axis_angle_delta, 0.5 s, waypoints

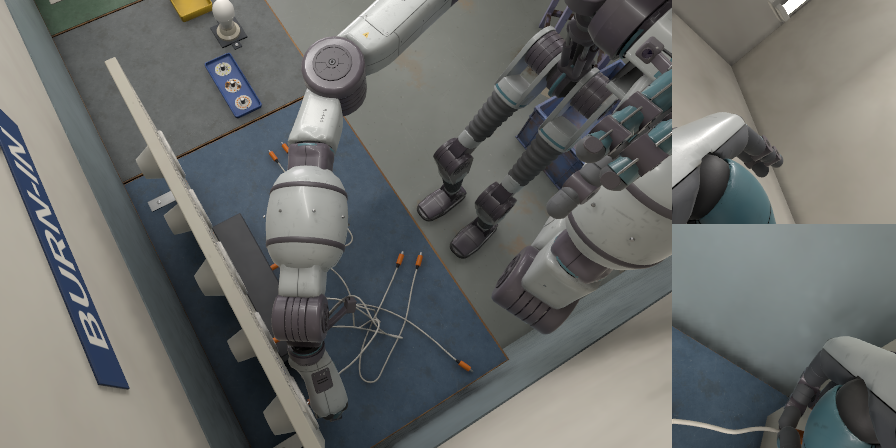R 889 238 920, 14 -4 -99, 28 96 1, 0, tips 24 50 133, 28 67 136, 9 56 80. L 640 270 1645, 96 -6 -27, -27 2 -96, 119, tips 21 14 152, 30 -130 154, 6 -130 154. Base. Camera 912 284 2021, -23 -27 -94, -79 62 2

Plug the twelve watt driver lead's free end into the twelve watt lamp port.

right position: 0.2 -0.1 0.0; thumb: 0.2 1.4 -0.8; index: 0.2 -1.3 -0.8; middle: 0.0 -0.1 0.3
left position: 0.0 0.0 0.0; thumb: 0.0 0.0 0.0; index: 0.0 0.0 0.0; middle: 0.0 0.0 0.0
base: 0.0 0.0 0.0
